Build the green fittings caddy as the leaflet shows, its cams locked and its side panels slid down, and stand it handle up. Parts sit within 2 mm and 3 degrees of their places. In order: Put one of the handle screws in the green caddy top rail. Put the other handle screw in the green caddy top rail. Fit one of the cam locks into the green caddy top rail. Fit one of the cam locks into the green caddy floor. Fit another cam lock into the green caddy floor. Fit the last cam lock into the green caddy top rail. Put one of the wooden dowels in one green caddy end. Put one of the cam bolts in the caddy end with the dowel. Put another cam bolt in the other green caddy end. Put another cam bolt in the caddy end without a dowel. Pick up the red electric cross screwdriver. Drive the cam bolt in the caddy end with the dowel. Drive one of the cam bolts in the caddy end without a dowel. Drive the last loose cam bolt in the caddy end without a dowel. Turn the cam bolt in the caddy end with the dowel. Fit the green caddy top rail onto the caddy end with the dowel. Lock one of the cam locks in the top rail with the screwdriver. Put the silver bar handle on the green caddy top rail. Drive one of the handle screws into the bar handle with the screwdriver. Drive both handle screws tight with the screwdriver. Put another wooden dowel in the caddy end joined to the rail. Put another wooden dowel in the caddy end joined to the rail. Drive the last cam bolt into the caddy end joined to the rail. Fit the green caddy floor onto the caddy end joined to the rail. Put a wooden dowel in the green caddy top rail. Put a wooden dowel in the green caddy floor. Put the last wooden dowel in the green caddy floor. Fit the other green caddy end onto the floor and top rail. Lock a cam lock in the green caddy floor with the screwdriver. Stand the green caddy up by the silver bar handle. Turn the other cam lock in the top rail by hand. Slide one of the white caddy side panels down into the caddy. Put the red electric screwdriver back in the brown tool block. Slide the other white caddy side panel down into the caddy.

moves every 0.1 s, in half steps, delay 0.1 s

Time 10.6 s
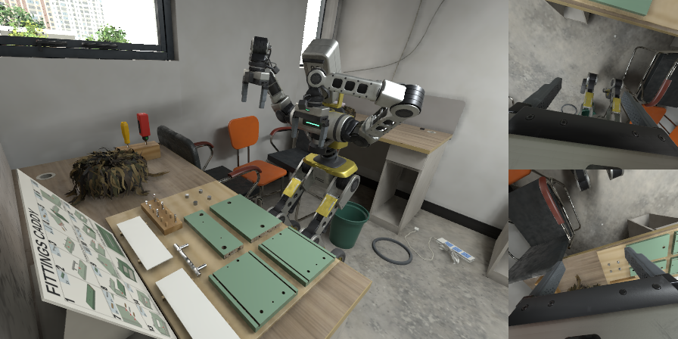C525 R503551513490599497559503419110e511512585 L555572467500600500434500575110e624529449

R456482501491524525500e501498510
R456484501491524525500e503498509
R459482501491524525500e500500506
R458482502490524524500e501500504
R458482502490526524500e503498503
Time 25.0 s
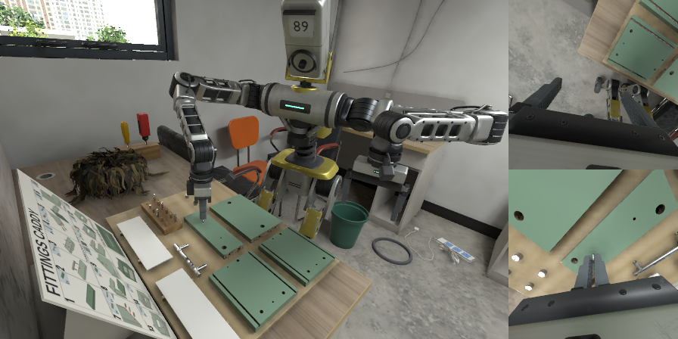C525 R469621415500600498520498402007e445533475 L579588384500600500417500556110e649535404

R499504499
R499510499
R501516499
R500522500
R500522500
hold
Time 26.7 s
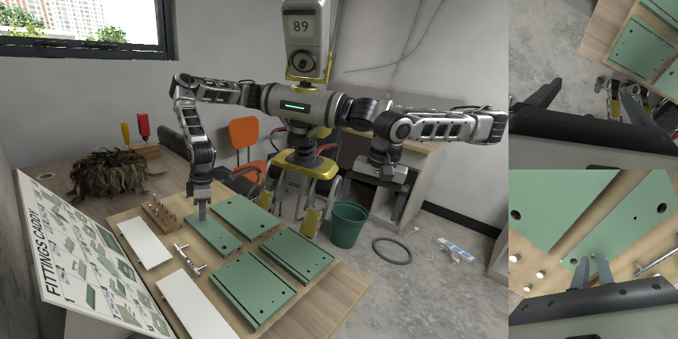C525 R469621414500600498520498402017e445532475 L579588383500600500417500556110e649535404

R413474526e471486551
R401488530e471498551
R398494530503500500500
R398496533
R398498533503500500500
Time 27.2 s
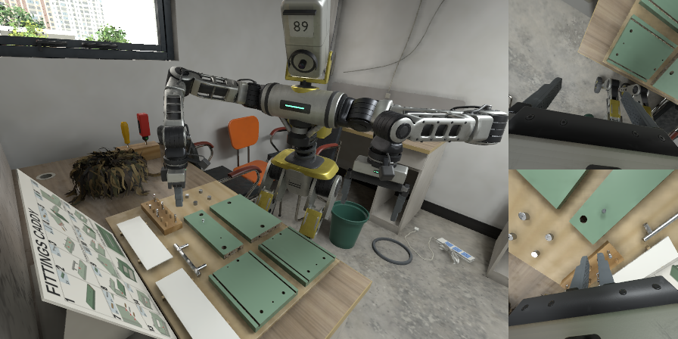C525 R447614421500600498520498402017e438530487 L579588384500600500417500556110e649535404

R398496530
R416502523501500501500
R446516516
R473520510
hold
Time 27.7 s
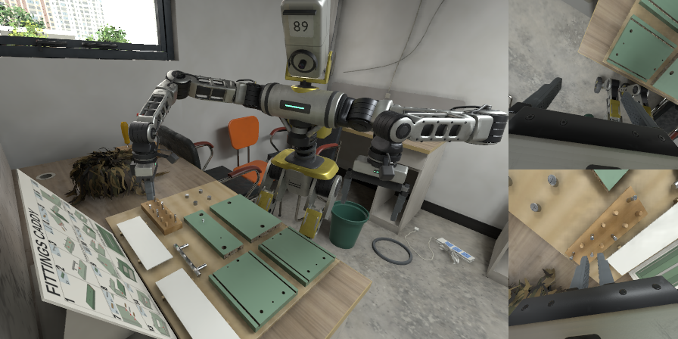C525 R424615428500600500520500402017e434534495 L579588384500600500417500556110e649535404

hold
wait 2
R500500500
hold
hold
R499518499
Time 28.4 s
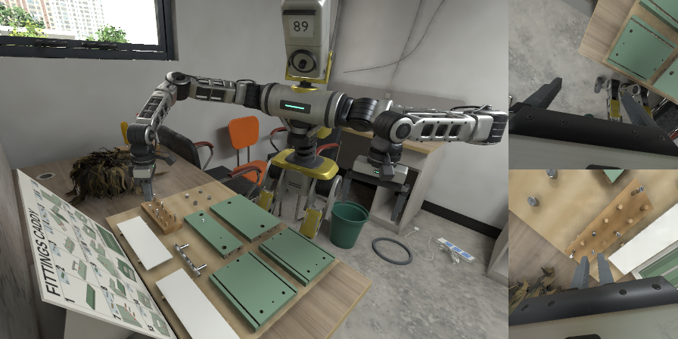C525 R423616428500600500520500402017e434534495 L579588384500600500417500556110e649535404

R499536499
R500540500
R500532500
R500518500
Re501498493
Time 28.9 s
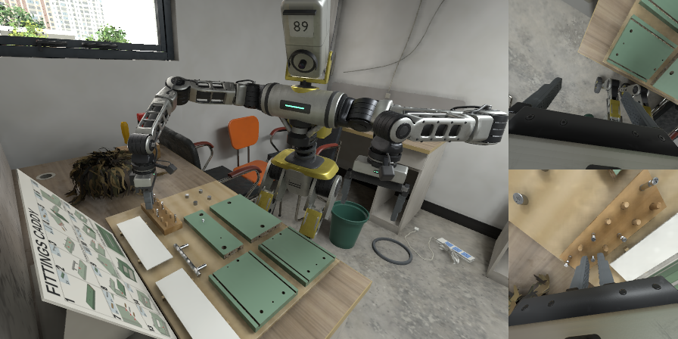C525 R423624428500600500520500402017e434538493 L579588384500600500417500556110e649535404

R500500500
hold
hold
R500500500501500499483
hold
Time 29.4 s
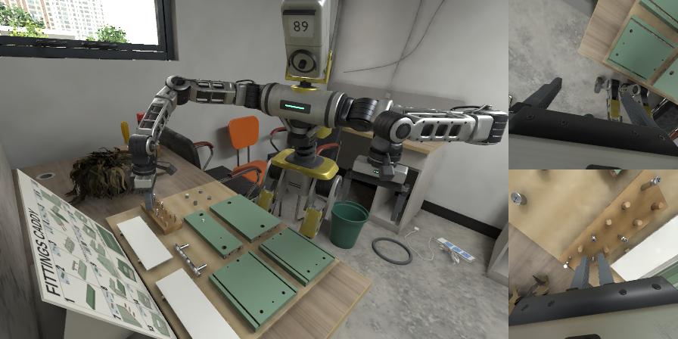C525 R423624428500600500520500402014e434538493 L579588384500600500417500556110e649535404

R500500500
hold
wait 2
R500490500
R500476500
R500462500
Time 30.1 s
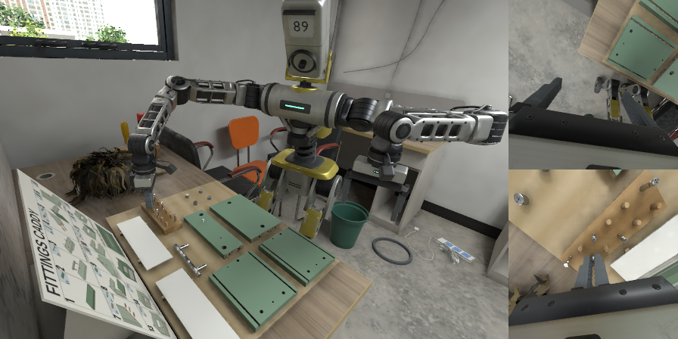C525 R423623428500600500520500402007e434538492 L579588384500600500417500556110e649535404

R504452496499500501500
R524446479494500500500
R547446460492498500500
R564458443487496501500
R574470439486498500500e516478470
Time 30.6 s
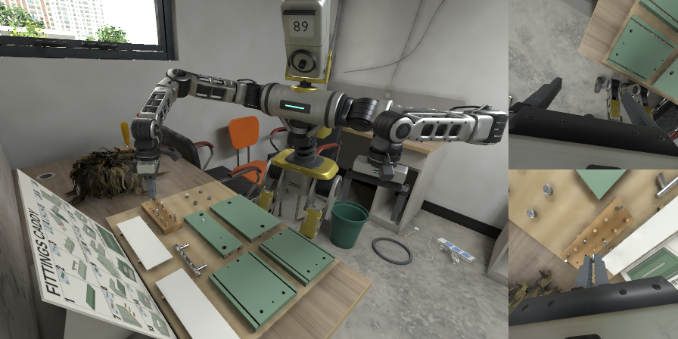C525 R429609422500600495521495402007e435532494 L579588384500600500417500556110e649535404

R583480442489502500500
R587488446493506499500
R591500453499510499500
R595508460504514499500
R595514466507518499500
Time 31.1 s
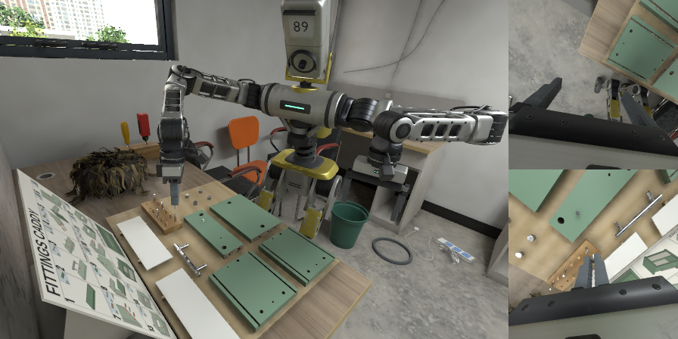C525 R453606408500599489516490402007e441528483 L579588384500600500417500556110e649535404

R595516466509518497500e549500435
R595518469510518499500
R592518468510518499500
R584526471507516499500
R567536477506514497500
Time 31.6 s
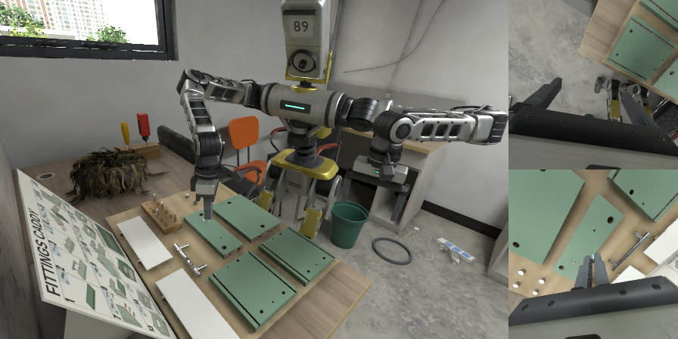C525 R478611399500600498499498400007e454529465 L579588383500600500417500556110e649535404

R538544488
R513544496500502500500
R501528499
hold
hold
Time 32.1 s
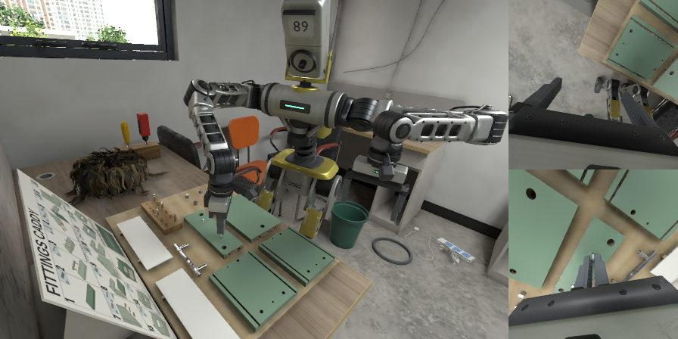C525 R485620396500600500494500400007e461536458 L579588384500600500417500556110e649535404

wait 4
R499502501
R499506501
R499506501
hold
hold
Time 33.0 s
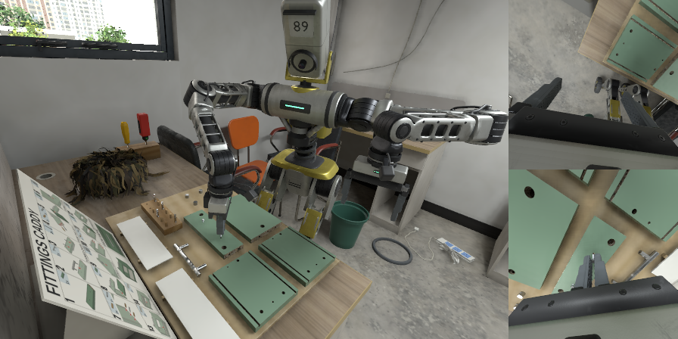C525 R485621397500600500494500400007e461536458 L579588384500600500417500556110e649535404

R500504500
R500508500
R501516499
R501518499
R500514500
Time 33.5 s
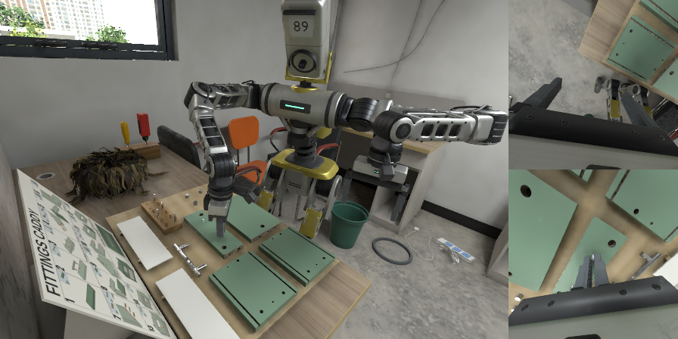C525 R485623397500600500494500400007e461538458 L579588384500600500417500556110e649535404

R500504500
hold
hold
R500500500500500500510
hold
hold
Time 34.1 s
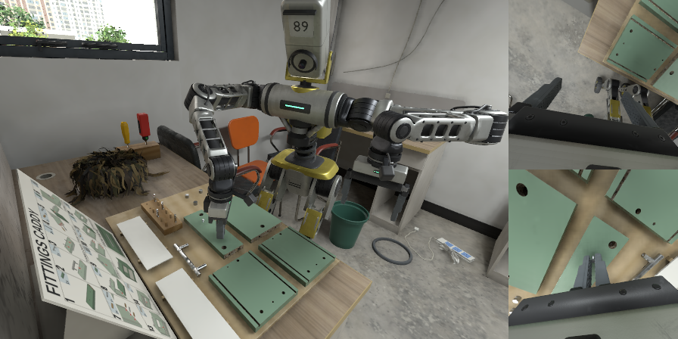C525 R485624397500600500494500400017e462539458 L579588384500600500417500556110e649535404

hold
R500484500
R499458501
R490450518500506500509
R470462549500516500500e461452538
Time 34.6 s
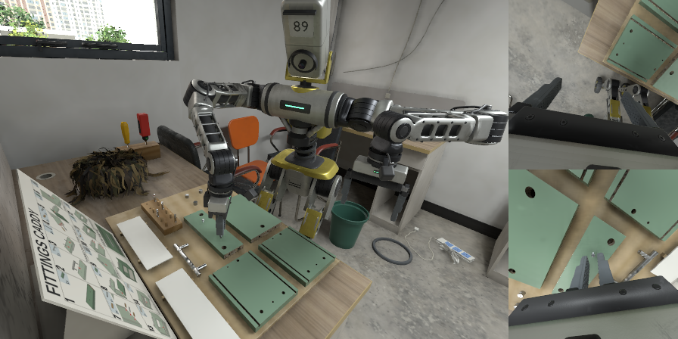C525 R485619397500600500493500400017e461536458 L579588383500600500417500556110e649535404

R457480573500524500500
R451494584500528500500
R450504589501528499500
R448506590501528499500e444490574
R447506589501526501500e443502584
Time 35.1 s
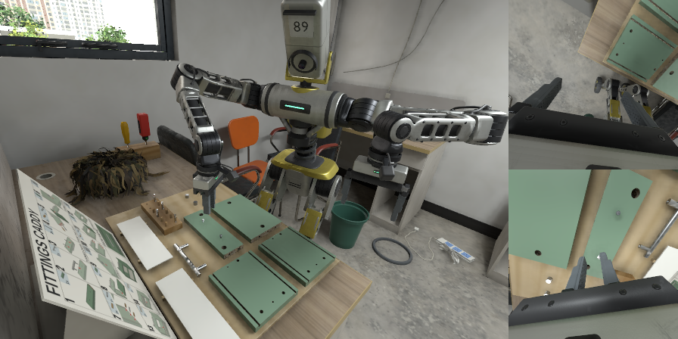C525 R473616418500600500471500404026e448526473 L579588383500600500417500556110e649535404

R447506589501526501500e444518591
R450506586501528499500e451518596
R450506586501528499500e458526600
R461516569501522501500e472526575
R478532538501512501500e485530537
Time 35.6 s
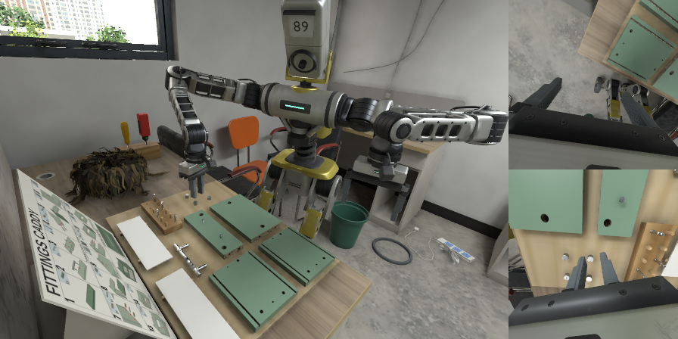C525 R459617441500600500447500415026e434530498 L579588384499600500417500556110e649535404

R493532513e494526508
R497518503
hold
hold
hold
hold
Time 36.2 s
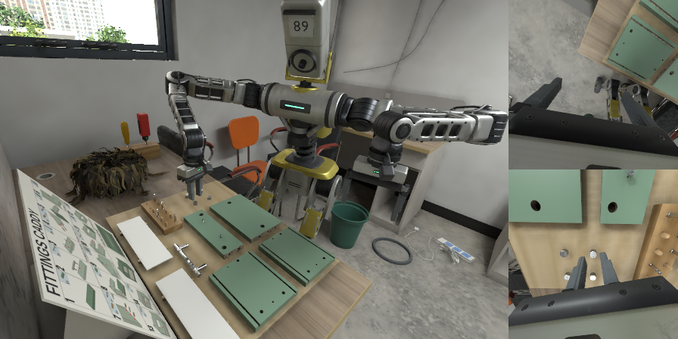C525 R457622444500600500445500417026e432535503 L579588384500600500417500556110e649535404

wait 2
R500512500
R500526500
R501530501
R501524501
R500514500
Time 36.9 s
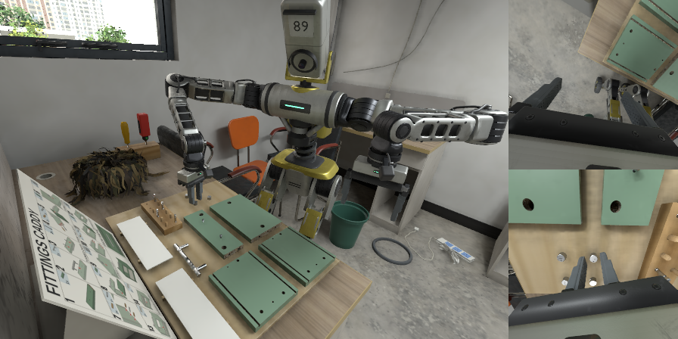C525 R457627444500600500445500417026e432537502 L579588383500600500417500556110e649535404

hold
hold
R500498500499500499474
hold
R500500500500500500500
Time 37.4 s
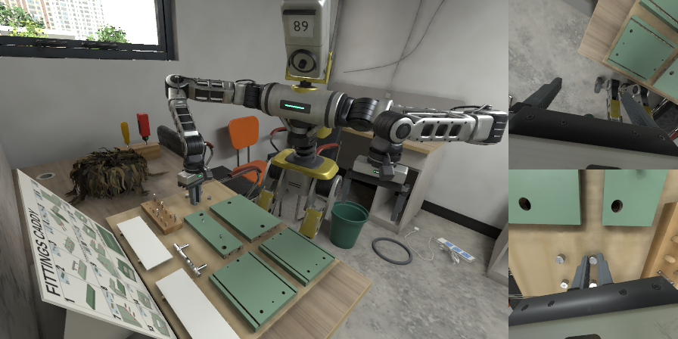C525 R457628444500600500445500417013e432538502 L579588384500600500417500556110e649535404

hold
hold
hold
R501472496
R506448486
R519450456
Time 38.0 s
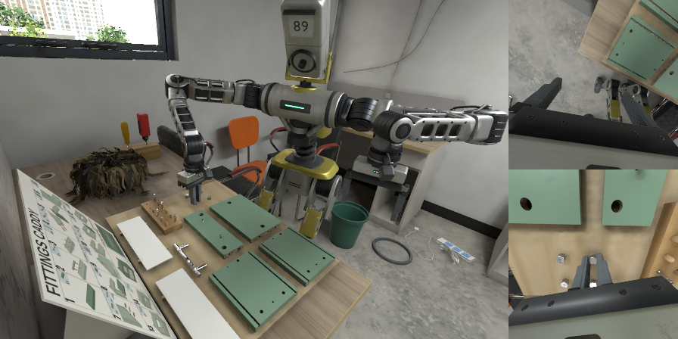C525 R457626444500600500445500417013e432537502 L579588383500600500417500556110e649535404

R532468427
R538482413e532492413
R536496420
R522518451
R507536482
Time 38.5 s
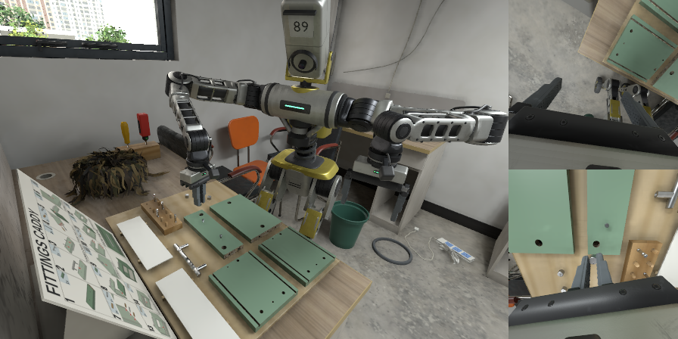C525 R465618426500600500445500417013e438534486 L579588383500600500417500556110e649535404

R500528497
hold
hold
hold
hold
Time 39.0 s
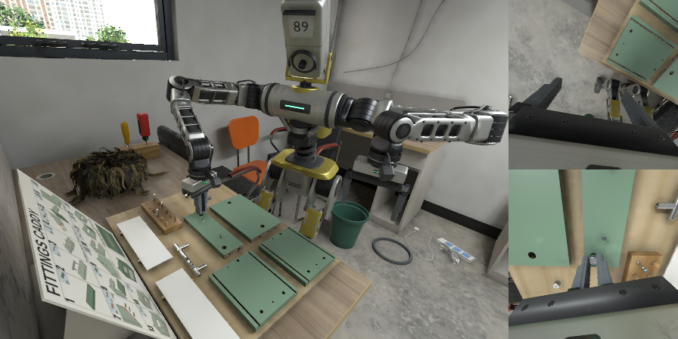C525 R466623424500600500445500417013e439537483 L579588384500600500417500556110e649535404

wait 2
R500506500
R500512500
R500518500
R500518500
R500512500
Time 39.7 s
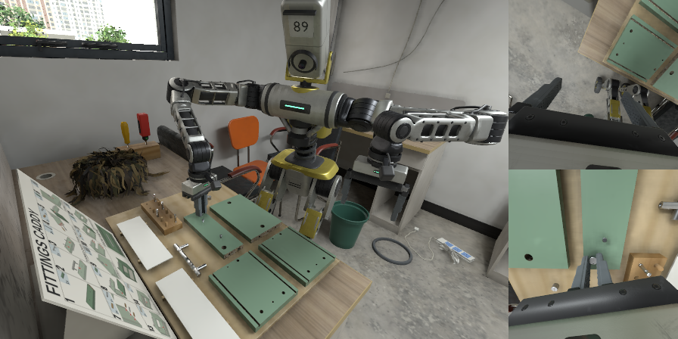C525 R466626424500600500445500417013e439538483 L579588384500600500417500556110e649535404

hold
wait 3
R497492497500500500510
R494482491500500500509
R490486484
R489500483
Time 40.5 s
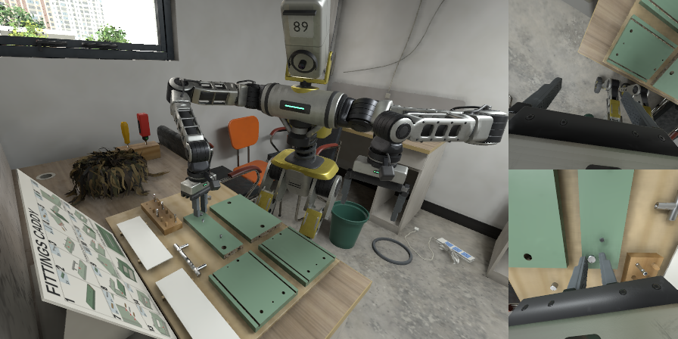C525 R465624423500600500445500417022e439538483 L579588384500600500417500556110e649535404

R492512489
R496516496
R500512500
hold
hold
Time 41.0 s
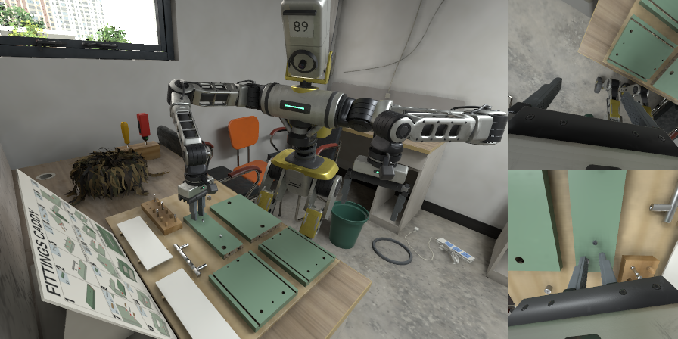C525 R464626421500600500445500417022e440539481 L579588384500600500417500556110e649535404

hold
R500474500
R500450508500502500504
R505450540500508500500
R511468574500516500500e477466556
R512486595500522500500
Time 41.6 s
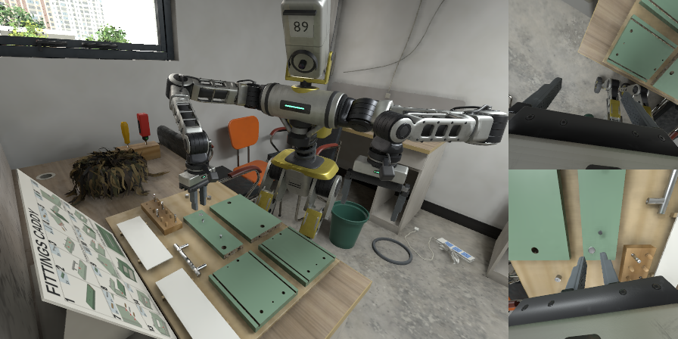C525 R464618427500600500442500419026e438535485 L579588383500600500417500556110e649535404

R513498602500524500500
R513504602501524499500
R513506593501522499500
R509522564501514501500
R504534530501506501500e493532518
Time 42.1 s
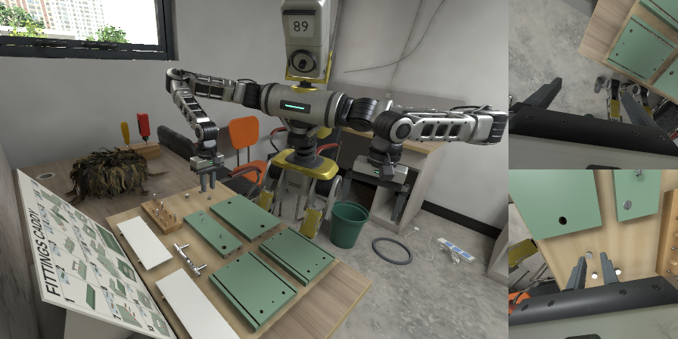C525 R468618452500600499426500433026e431532505 L579588384500600500417500556110e649535404

R501526510
hold
hold
hold
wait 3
R500514500
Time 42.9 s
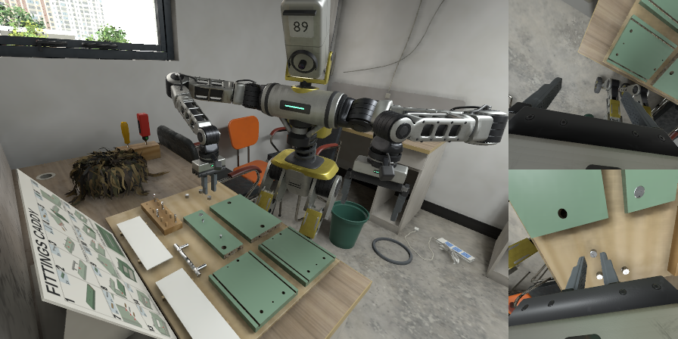C525 R468622454500600500425500434026e431536508 L579588384500600500417500556110e649535404

R500528500
R500532500501500499500
R499524501
R499514501
hold
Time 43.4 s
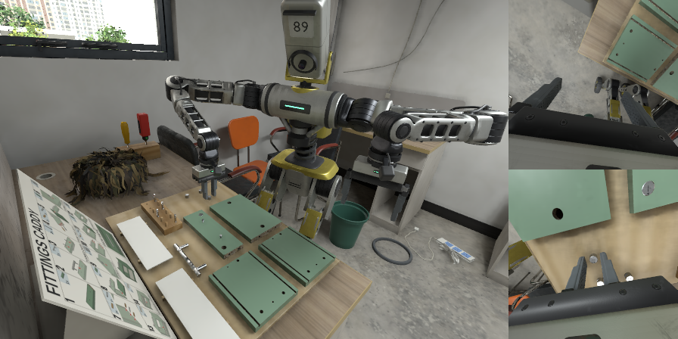C525 R468628455500600501425501434026e431539506 L579588383500600500417500556110e649535404

hold
R500500500500500500474
hold
hold
hold
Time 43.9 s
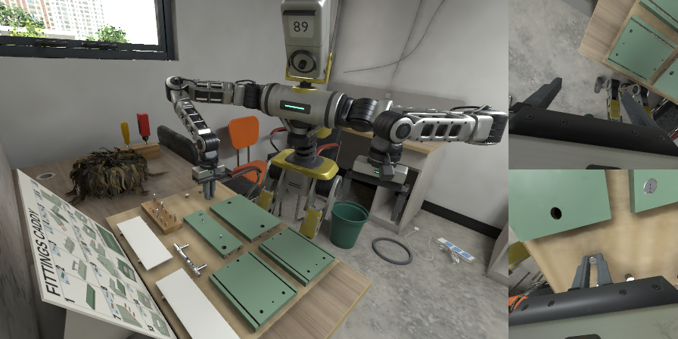C525 R468629455500600500425501434013e431540506 L579588384500600500417500556110e649535404

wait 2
R504472496
R514448492
R543450478
R570468463e518482429
R584484454e526486410
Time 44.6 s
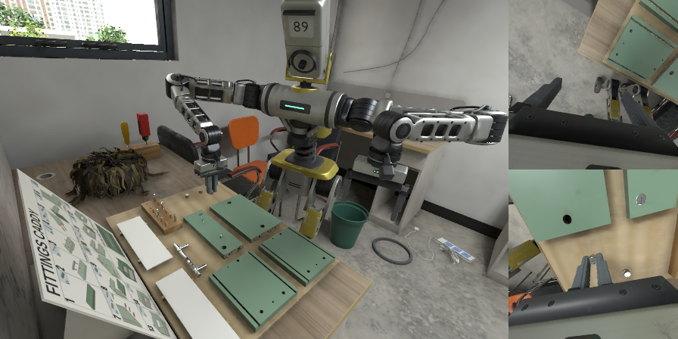C525 R472621452501600500425501434013e431536504 L579588384500600500417500556110e649535404

R580496458e532498413
R550518474e523510441
R518534490e510520473
R503528500
hold
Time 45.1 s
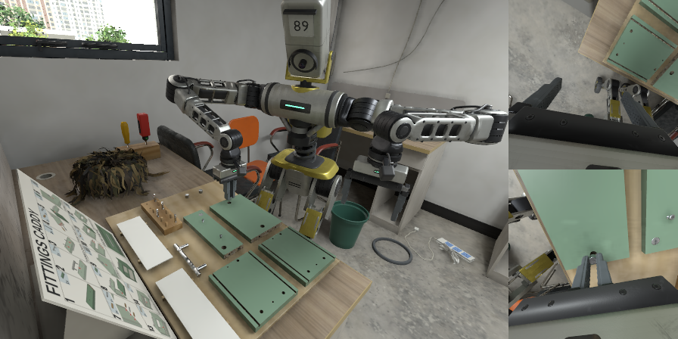C525 R488622444500600501425501434013e438537485 L579588383500600500417500556110e649535404

hold
hold
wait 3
R497506500
R497512500
R499516501
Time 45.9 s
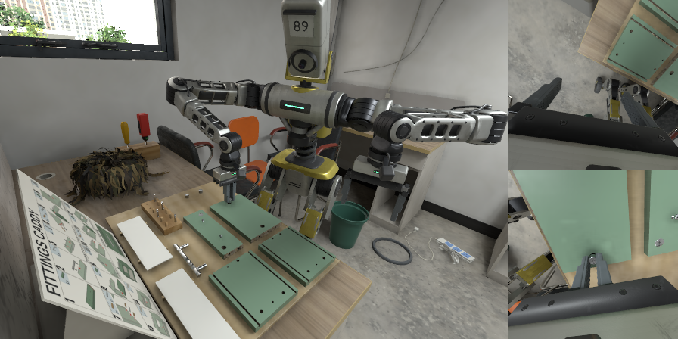C525 R488624444500600501425501434013e437538486 L579588384500600500417500556110e649535404

R500516500
R500512500
hold
hold
hold
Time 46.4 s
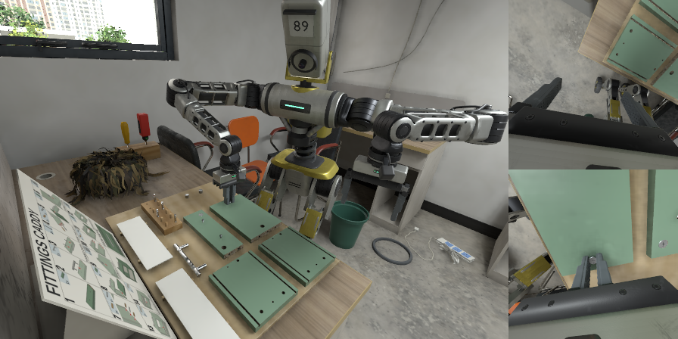C525 R487626444500600500425500434013e438539485 L579588384500600500417500556110e649535404

hold
R503492503500502500510
R508482506
R514488511500500500500
R517502514
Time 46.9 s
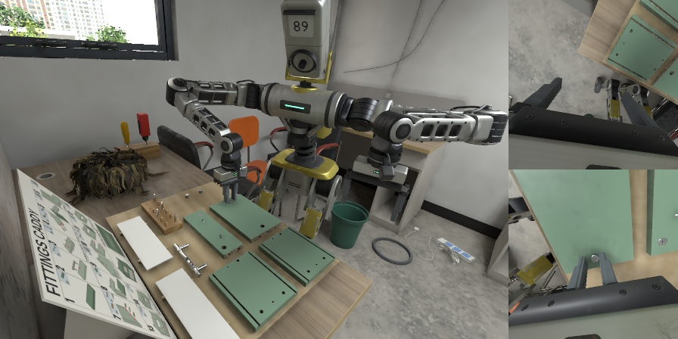C525 R489624445500600500425500434023e437539486 L579588384500600500417500556110e649535404

R510512510
R504516504
hold
hold
R500504500
hold
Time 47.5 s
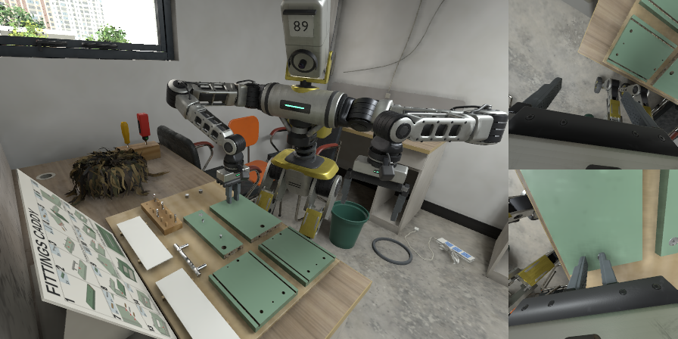C525 R491626447500600500425500434022e438540485 L579588384500600500417500556110e649535404

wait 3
R500480500
R494458503500500500504
R474452514500506500500
R452462528500512500500e475474566
R433480537500516500500e474482582
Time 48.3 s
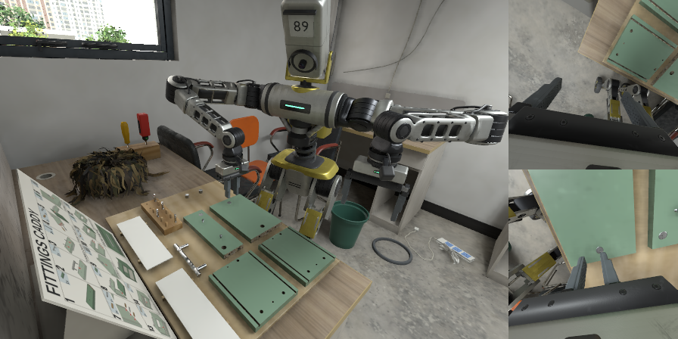C525 R488620448500600500424500435026e436536489 L580588383500600500417500556110e649535404

R423494544500518500500e475494594
R420502547500518500500e479504602
R420504547500518500500e488506599
R423504544501518501500
R429508539501516501500e499520582
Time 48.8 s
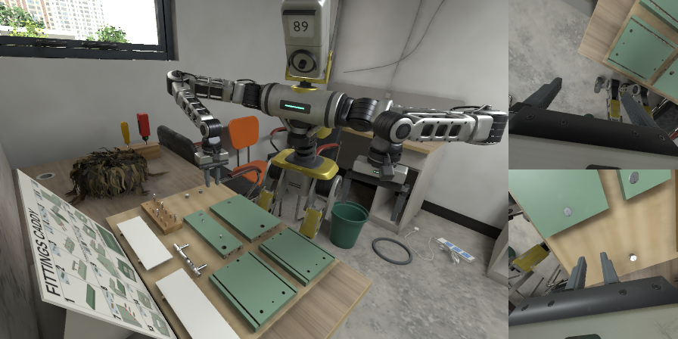C525 R468617460501600500414501448026e430535515 L579588384500600500417500556110e649535404

R454522525501510501500e499528551
R483532511
R496522501
R500508500
hold
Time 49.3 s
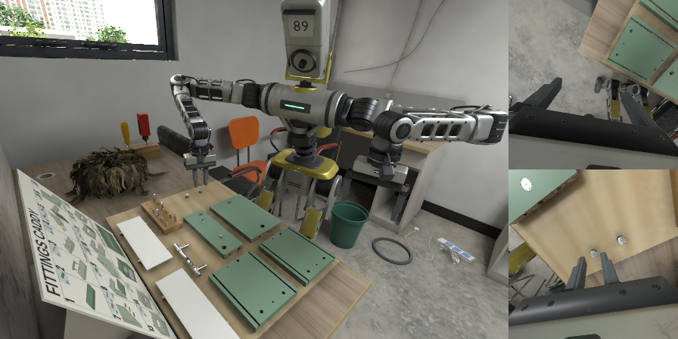C525 R458622466500600500411500455026e430539526 L579588383500600500417500556110e649535404

hold
R500500500
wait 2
R500514500
R499526501
R499530501
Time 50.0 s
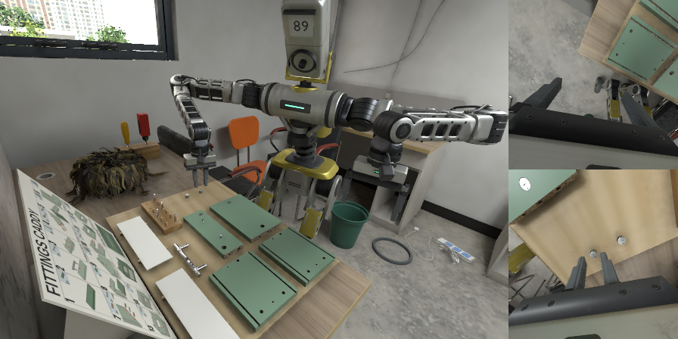C525 R458623466500600500411500455026e430540525 L579588384500600500417500556110e649535404

R500524500497500500500
R500514500
hold
hold
R500500500500500500474
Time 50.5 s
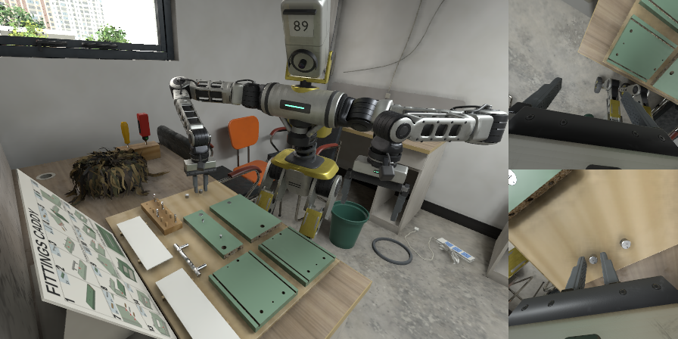C525 R458628466500600499411500455026e430542524 L579588384500600500417500556110e649535404

hold
hold
hold
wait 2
R501470499500498500500
R506446494500492500500
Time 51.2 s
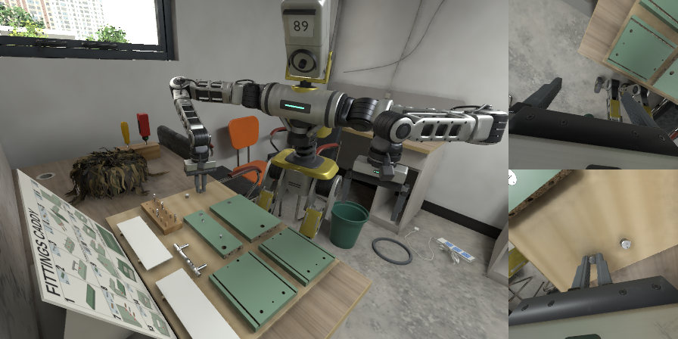C525 R458628466500600500411500455013e430542524 L579588384500600500417500556110e649535404

R513458487500480500500
R521484482501468501500
R524496476500464500500
R524498476500464500500
R524500479500462500500e502492459
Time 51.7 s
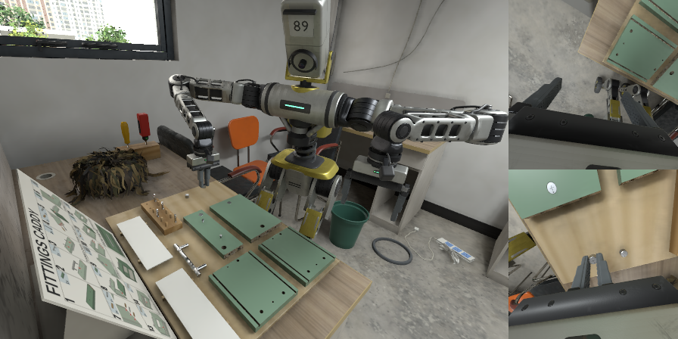C525 R463620461500600499424499435013e430539521 L579588383500600500417500556110e649535404

R524500479500462500500e503490458
R523498478501464499500
R524496476500464500500
R526498478499462499500
R524498479499462499500
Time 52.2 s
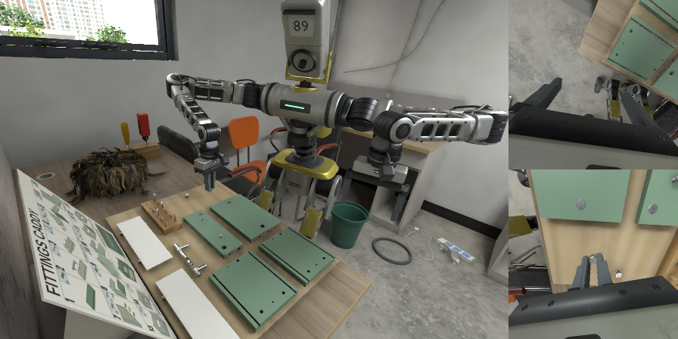C525 R469620455500600500451500413013e430537510 L579588383500600500417500556110e649535404

R524498479500464500500
R526498478500464500500
R524498476500462500500
R523498478500462500500
R524498479500462500500e512492463
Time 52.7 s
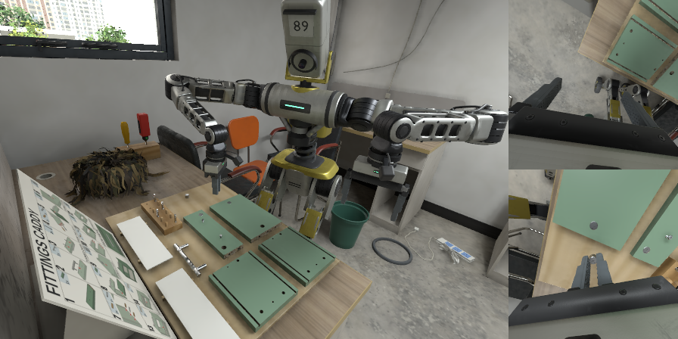C525 R476619449500600500485500401013e432537501 L579588384500600500417500556110e649535404

R524498479500464500500
R523498478500464500500
R523498478500462500500
R526498478500462500500
R526498478500464500500
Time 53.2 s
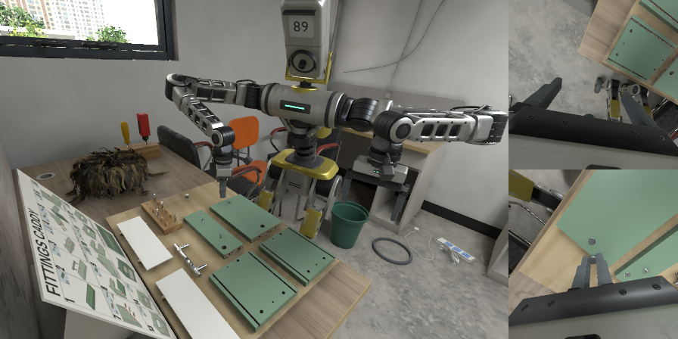C525 R482619443500600500520500402013e435536491 L579588384500600500417500556110e649535404

R523498478500464500500
R523498478499462499500
R526498478499462499500
R526498478500464500500
R524498479500464500500e519494471
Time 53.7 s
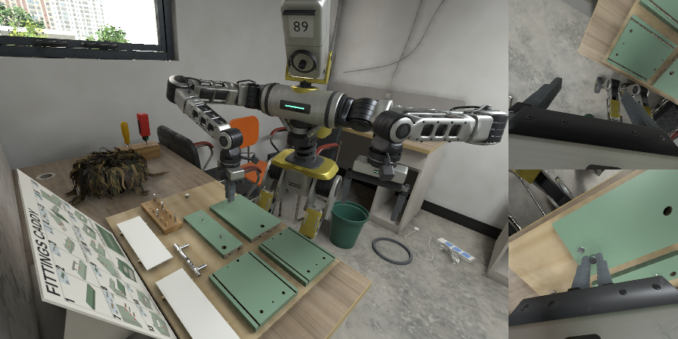C525 R489618437501600500553500415013e439536483 L579588384500600500417500556110e649535404

R523498478500462500500
R523498478500462500500
R524498479500464500500
R524498479500464500500
R524498476500462500500
